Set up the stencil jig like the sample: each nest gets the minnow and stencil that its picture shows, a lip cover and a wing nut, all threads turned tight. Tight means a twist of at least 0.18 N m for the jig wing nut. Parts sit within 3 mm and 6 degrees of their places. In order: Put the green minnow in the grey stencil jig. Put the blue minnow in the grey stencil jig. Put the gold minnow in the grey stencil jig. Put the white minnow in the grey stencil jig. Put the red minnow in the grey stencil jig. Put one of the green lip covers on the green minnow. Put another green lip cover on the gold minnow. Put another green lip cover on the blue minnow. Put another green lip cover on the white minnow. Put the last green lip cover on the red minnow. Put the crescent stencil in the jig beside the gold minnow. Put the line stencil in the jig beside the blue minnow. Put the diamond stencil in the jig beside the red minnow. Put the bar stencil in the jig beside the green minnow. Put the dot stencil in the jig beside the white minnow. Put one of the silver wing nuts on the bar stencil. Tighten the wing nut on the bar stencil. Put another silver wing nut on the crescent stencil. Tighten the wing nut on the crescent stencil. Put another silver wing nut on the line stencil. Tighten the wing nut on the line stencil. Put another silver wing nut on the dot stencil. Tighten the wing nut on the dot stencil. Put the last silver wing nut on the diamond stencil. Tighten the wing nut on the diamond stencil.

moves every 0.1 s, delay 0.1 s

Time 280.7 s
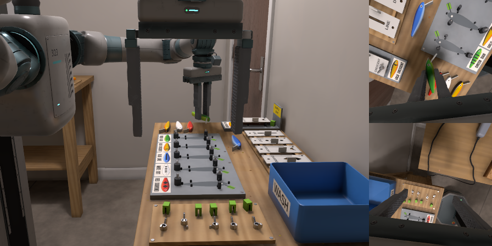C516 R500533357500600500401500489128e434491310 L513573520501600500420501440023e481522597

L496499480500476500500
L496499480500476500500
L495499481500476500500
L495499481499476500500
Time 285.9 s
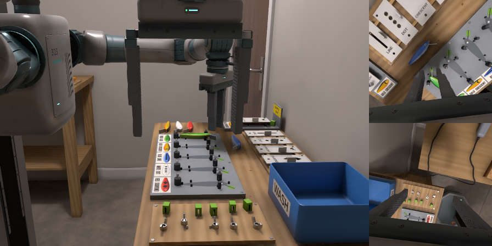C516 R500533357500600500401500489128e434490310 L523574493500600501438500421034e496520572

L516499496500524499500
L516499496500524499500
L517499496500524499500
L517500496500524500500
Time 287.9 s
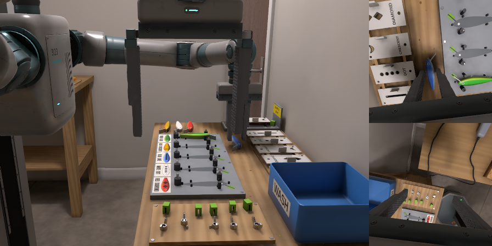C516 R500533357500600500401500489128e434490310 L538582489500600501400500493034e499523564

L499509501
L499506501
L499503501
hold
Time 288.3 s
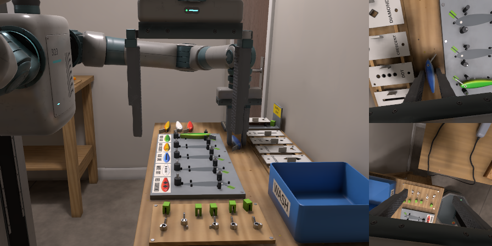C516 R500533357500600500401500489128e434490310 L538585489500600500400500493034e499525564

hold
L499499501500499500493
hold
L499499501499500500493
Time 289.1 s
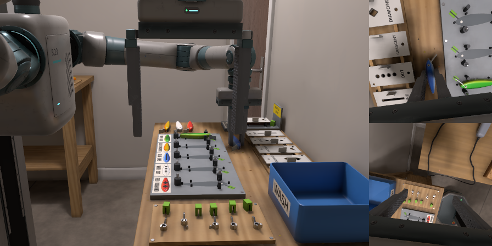C516 R500533357500600500401500489128e434490310 L538586489500600500400500493023e499525564

hold
L499492501
L499485501
L498477499500494499500
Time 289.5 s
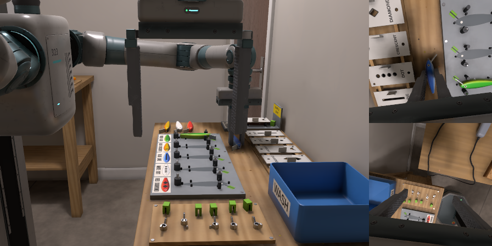C516 R500533357500600500401500489128e434490310 L538585489500600500400500493023e499524564

L496474498500488500500
L493475494500482500500
L490479490500479500500
L487484487500477500500
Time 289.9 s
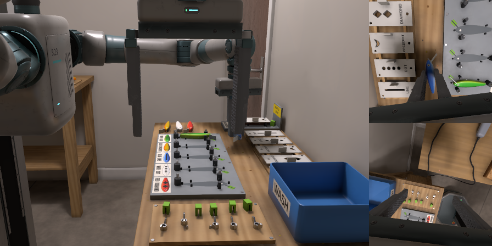C516 R500533357500600500401500489128e434490310 L537577488500600500402500479023e500521564

L484489484500476500500
L483493483499476500500
L482496482499476500500
L482498482499477500500
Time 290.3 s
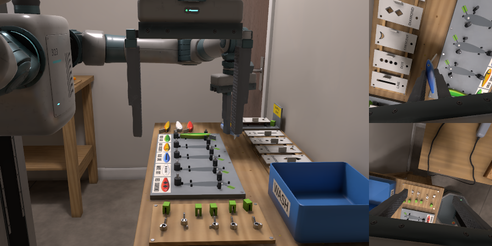C516 R500533357500600500401500489128e434490310 L533573482501600500412501453023e501519560

L482499482500477501500
L483499482500476501500
L483499482500476501500
L482499482500476500500
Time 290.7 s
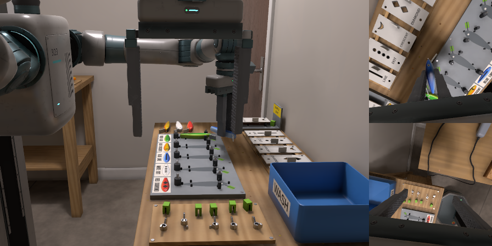C516 R500533357500600500401500489128e434490310 L527573476500600500427500431023e502520556

L482499482500476500500e503500486
L482499482500476500500e503498486
L482499481500477500500
L482499482500477500500e503494485
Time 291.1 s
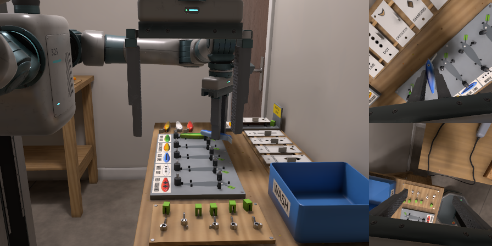C516 R500533357500600500401500489128e434490310 L522573469500600500449500414023e503520552

L482499482499477500500e503485486
L483499482499476500500
L482500482499476500500
L483501482500476500500
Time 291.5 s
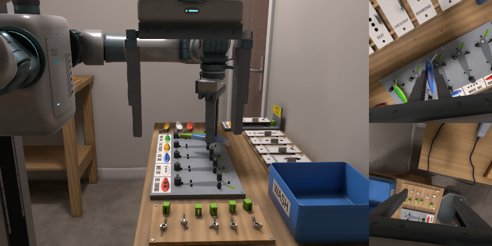C516 R500533357500600500401500489128e434490310 L516573463500600500474500404023e504516547

L483504483500477500500
L487508487500480500500
L490512491499484500500
L495509496499490500500
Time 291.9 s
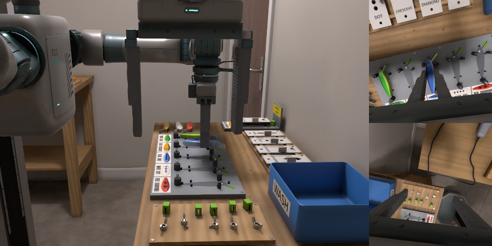C516 R500533357500600500401500489128e434490310 L511575457500600500499500400023e504516542

hold
hold
L498500501
hold
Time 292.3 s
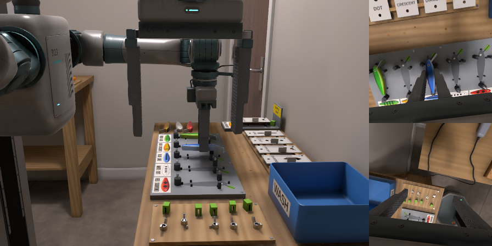C516 R500533357500600500401500489128e434490310 L511577457500600500505500400023e504518541

hold
L499502501
L499505501501500500500
L499508501
L499509501
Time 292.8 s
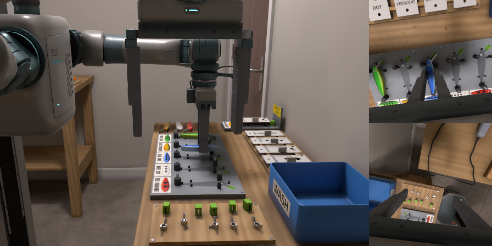C516 R500533357500600500401500489128e434490310 L511578457500600500505500400023e504519541

L499509501
L499508501
L499506501
L499504501
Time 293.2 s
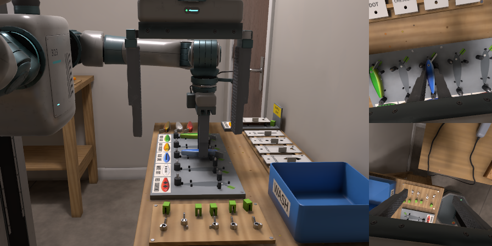C516 R500533357500600500401500489128e434490310 L510581457500600501505501400023e504521541

hold
hold
hold
L499499501500500500510
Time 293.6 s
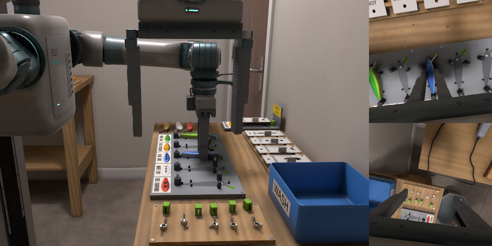C516 R500533357500600500401500489128e434490310 L510583457500600501505501400023e504522541

L499499501500500500508
hold
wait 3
L499491501
L499483502499501500500
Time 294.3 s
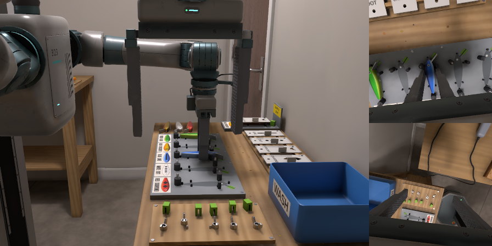C516 R500533357500600500401500489128e434490310 L510583457500600501505501400031e504522541

L496476509499507500500
L492475518500514500500
L488481528500520500500
L486489535500523500500
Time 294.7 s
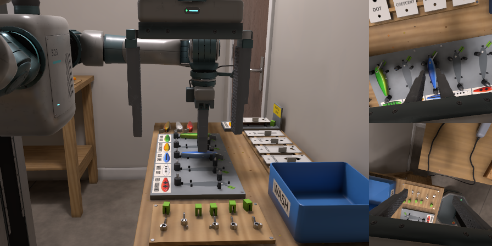C516 R500533357500600500401500489128e434490310 L510576459500600500499500400031e504518543

L485495540500524500500
L484498541500525500500
L483499541500525500500e490500539
L483499541501525500500e489500539
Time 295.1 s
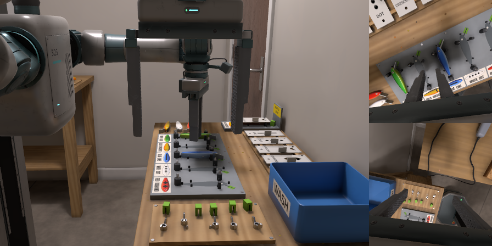C516 R500533357500600500401500489128e434490310 L505574471500600500472500404031e502517555

L483499541501525500500e488499537
L483500541501525500500e487501537
Re501501501 L483500541500525501500e484501538
L484499541500525501500
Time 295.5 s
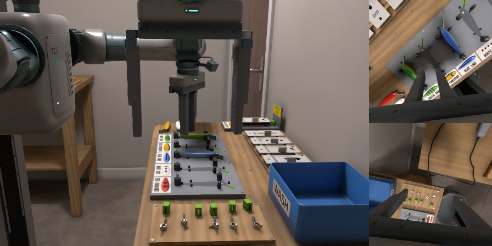C516 R500533357500600500401500489128e434490310 L500574484501600500446501416031e498517568

L484498541500525501500
L483500541501526500500
L483500541501525500500
L483499541501525500500
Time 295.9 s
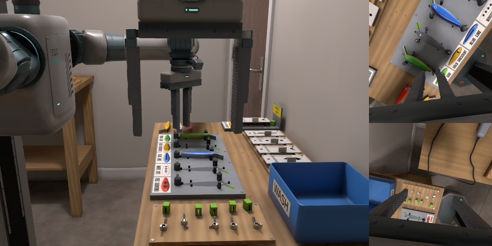C516 R500533357500600500401500489128e434490310 L495574497500600500424500435031e492517582

L483499541500525500500
L483499541500525500500
L483500541500525500500
L483500541501525500500
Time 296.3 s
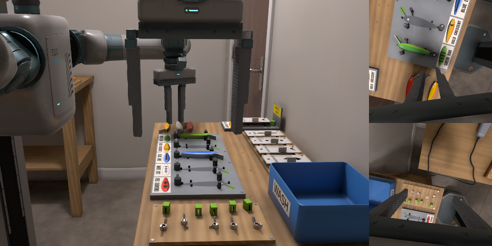C516 R500533357500600500401500489128e434490310 L489574511501600500408501460031e483518595

L484502540501526500500
L485506538501525500500
L488512530500521501500
L491516520500516501500
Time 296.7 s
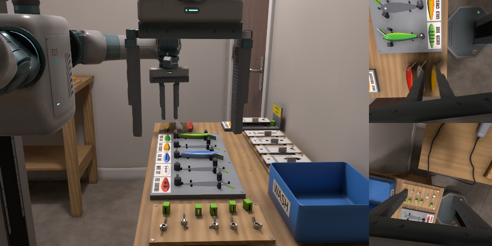C516 R500533357500600500401500489128e434490310 L484575524501600500401501488031e472519607

L495513510500510500500
hold
hold
hold
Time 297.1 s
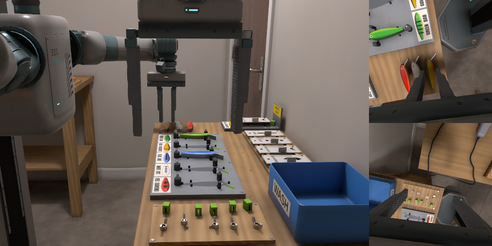C516 R500533357500600500401500489128e434490310 L482579529500600500400500503031e467522611

hold
L500504501500501500500
L500509502
L500513502
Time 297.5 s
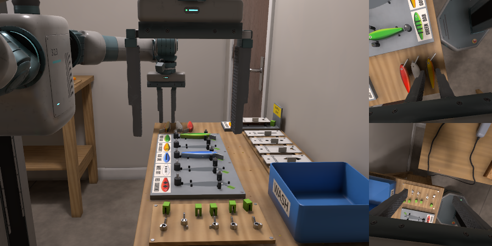C516 R500533357500600500401500489128e434490310 L482580529501600500400501504031e467522612

L500513501
L499512501
L499510501
hold
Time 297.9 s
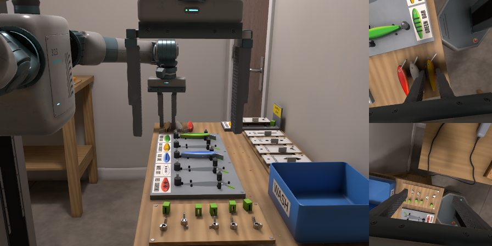C516 R500533357500600500401500489128e434490310 L482584529500600500400500504031e466525612

L500503500
L499501500
hold
hold
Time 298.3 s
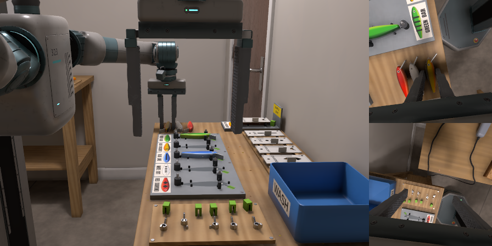C516 R500533357500600500401500489128e434490310 L483585529500600500400500504031e466526612

L499499501500500500493
hold
L499499501500500500493
hold
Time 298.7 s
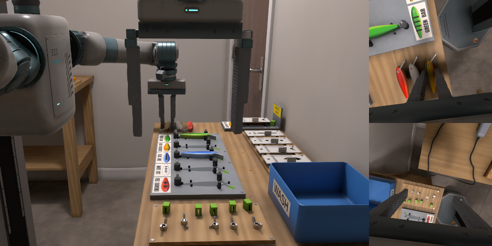C516 R500533357500600500401500489128e434490310 L482585529500600500400500504023e466526612

L499500500
hold
L499500500500500500493
L499499500500500500504
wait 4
L499492501
L500483500500499500500
L501474498500493500500
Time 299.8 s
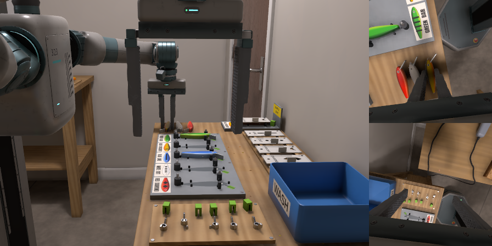C516 R500533357500600500401500489128e434490310 L482585529500600500400500504023e466526612

L503470494500486500500
L506474487500480500500
L510479480500477500500
L512487475500475500500e526488474
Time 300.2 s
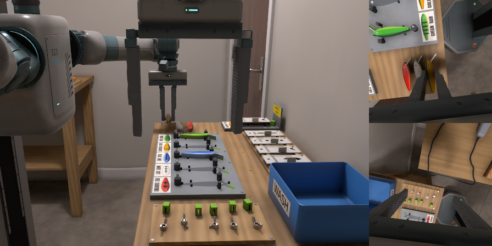C516 R500533357500600500401500489128e434490310 L484576527500600500400500491023e469521610

L514492472500475500500e526491474
L514496471500475500500e526495471
L514498470499475499500
L514499470499475499500
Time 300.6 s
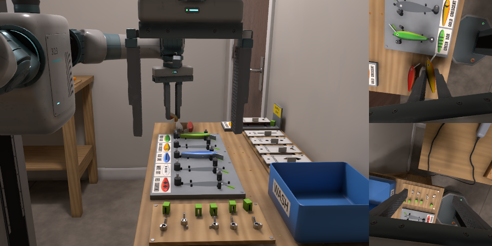C516 R500533357500600500401500489128e434490310 L488573518500600501407500464023e478517601

L514499471500475500500
L514500471500475500500
L514500471500475500500
L514500471499475499500
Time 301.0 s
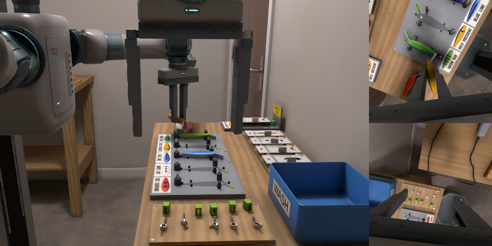C516 R500533357500600500401500489128e434490310 L493573508500600501421500439023e486517591

L515499471499474499500
L515499470499474499500
L515499470500475500500
L514499470500475500500
